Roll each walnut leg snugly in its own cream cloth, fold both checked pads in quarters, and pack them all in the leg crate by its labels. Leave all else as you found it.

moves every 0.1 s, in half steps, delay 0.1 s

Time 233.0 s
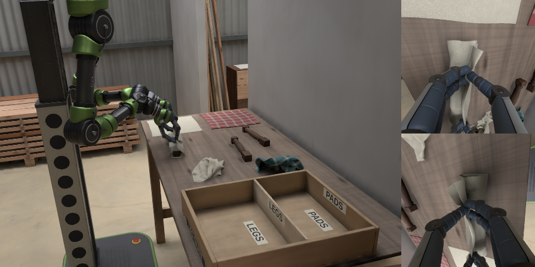C521 R461654642537593504408537488000t500492646i512504647m488505647e387612560 L456654681537593505592463512000t500506647i512495648m488494648e340610708

R469518496501500486500 L469518496501500486500
R474516496503500488500 L474516496501500487500
R479516498502500490500 L478516496500500489500
R484512498502500490500 L482514497502502490500
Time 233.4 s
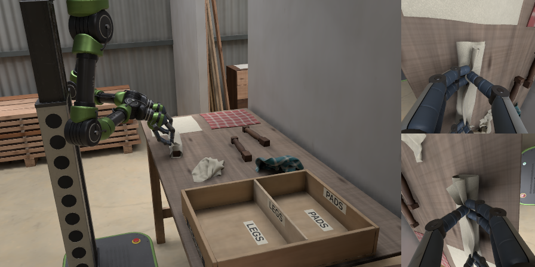C521 R456657641545589505411545489000t500492646i512504647m488505647e390610554 L451657680545589506588455511000t500506647i512495648m488494648e335607714

R487510499 L486510497501502492500
R490508498500500494500 L490508498
hold
hold
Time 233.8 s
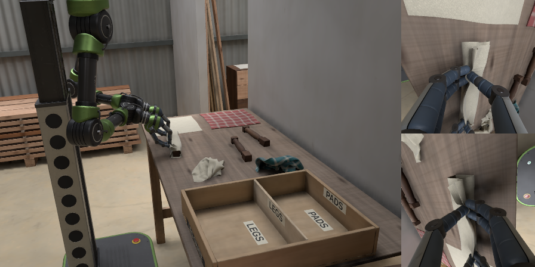C521 R454659641549587506414549489000t500492646i512504647m488505647e392609552 L449659680549587507586450510000t500506647i512495648m488494648e333605718

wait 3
Ri500494497 Lt500491496
Rt500503498i500499498m500499498 Lt500496497i500502497m500503497
Rt500494499i500509499m500508499 Lt500507499i500492499m500493499
Rt500487500i500515500m500514500 Lt500514499i500486499m500487499
